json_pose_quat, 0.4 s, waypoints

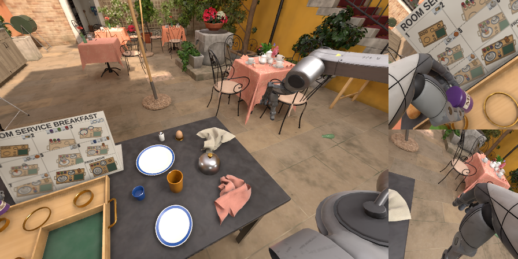R 559 -539 1085, 1 0 -100, 91 -42 0, 104, tips 9 -10 133, 25 112 135, 7 113 135, -11 113 131. L 549 524 963, 0 -1 -100, -100 -2 0, 35, tips 14 -23 134, 26 -74 135, 7 -74 135, -11 -46 60. Base. Head -20 41. Camera 133 -29 1468, 70 -26 -66, -34 -94 0
{"right": {"position": [0.559, -0.539, 1.085], "rotation": [0.000, -0.843, -0.538, -0.004], "gripper": 0.104, "thumb": [0.009, -0.010, 0.133], "index": [0.025, 0.112, 0.135], "middle": [0.007, 0.113, 0.135], "ring": [-0.011, 0.113, 0.131]}, "left": {"position": [0.549, 0.524, 0.963], "rotation": [0.004, 0.713, -0.701, 0.003], "gripper": 0.035, "thumb": [0.014, -0.023, 0.134], "index": [0.026, -0.074, 0.135], "middle": [0.007, -0.074, 0.135], "ring": [-0.011, -0.046, 0.060]}, "base": [0.000, 0.000, 0.000], "head": [-0.349, 0.720]}

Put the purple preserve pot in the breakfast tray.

{"right": {"rotation": [0.002, -0.841, -0.542, -0.001]}, "left": {"position": [0.547, 0.586, 0.918], "rotation": [0.000, 0.725, -0.689, 0.001], "gripper": 0.021, "thumb": [0.015, -0.044, 0.129], "index": [0.024, -0.066, 0.133], "middle": [0.007, -0.063, 0.132], "ring": [-0.011, -0.045, 0.061]}, "head": [-0.347, 0.720]}
